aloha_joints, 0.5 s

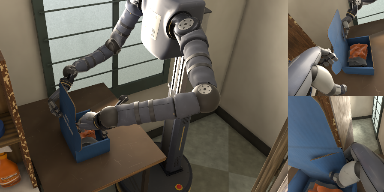R joints 20 13 -33 77 55 -36 23, 569 15 152, -5 77 -64, 100 7 1, 5, tips 14 29 124, 21 48 125, 3 50 125, -12 53 121, -27 60 109. L joints 59 69 -77 94 119 -50 -47, 484 284 265, -16 -20 -97, -56 82 -8, 66, tips 15 -6 124, 21 -87 125, 4 -87 125, -12 -88 121, -28 -89 109. Torso joints 889. Base. Camera 711 1093 1086, -37 -70 -61, -90 42 7
[1.037, 1.206, -1.342, 1.639, 2.081, -0.876, -0.812, 0.69, 0.015, -0.006, 0.124, 0.021, -0.087, 0.125, 0.004, -0.087, 0.125, -0.012, -0.088, 0.121, -0.028, -0.089, 0.109, 0.356, 0.227, -0.572, 1.348, 0.959, -0.622, 0.407, 0.05, 0.014, 0.029, 0.124, 0.021, 0.048, 0.125, 0.003, 0.050, 0.125, -0.012, 0.053, 0.121, -0.027, 0.060, 0.109, 0.889, 0.000, 0.000, 0.000]

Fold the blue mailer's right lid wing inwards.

[1.133, 1.040, -1.367, 1.309, 2.141, -0.878, -0.593, 0.69, 0.015, -0.006, 0.124, 0.021, -0.087, 0.125, 0.004, -0.087, 0.125, -0.012, -0.088, 0.121, -0.027, -0.089, 0.109, 0.355, 0.226, -0.571, 1.353, 0.953, -0.626, 0.413, 0.00, 0.014, 0.042, 0.121, 0.020, 0.041, 0.122, 0.004, 0.042, 0.121, -0.012, 0.052, 0.121, -0.027, 0.060, 0.109, 0.888, 0.000, 0.000, 0.000]
